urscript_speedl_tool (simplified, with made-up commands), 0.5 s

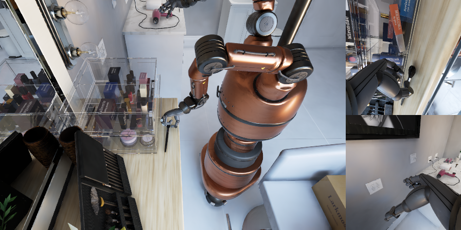R -46 427 1149, -72 62 -33, -44 -4 90, 81, tips 13 -10 103, 18 89 104, 3 90 105, -11 90 102. L -17 762 617, -19 85 -48, 98 17 -10, 9, tips 14 -24 90, 15 -55 91, 5 -36 62, -9 -34 55. Camera 779, 0 74 68, 100 -1 0

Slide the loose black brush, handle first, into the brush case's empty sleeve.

right: speedl(in_tool([0.000, 0.000, 0.000, 0.00, 0.00, 0.00]), a=5)
right: rq_move(0)
right: set_thumb([0.000, 0.000, 0.000])
right: set_index([0.000, 0.000, 0.000])
right: set_middle([0.000, 0.000, 0.000])
right: set_ring([0.000, 0.000, 0.000])
left: speedl(in_tool([-0.001, 0.000, 0.008, -0.05, 0.01, 0.03]), a=5)
left: rq_move(217)
left: set_thumb([0.000, 0.000, 0.000])
left: set_index([0.000, 0.000, 0.000])
left: set_middle([0.000, 0.000, 0.000])
left: set_ring([0.000, 0.000, 0.000])
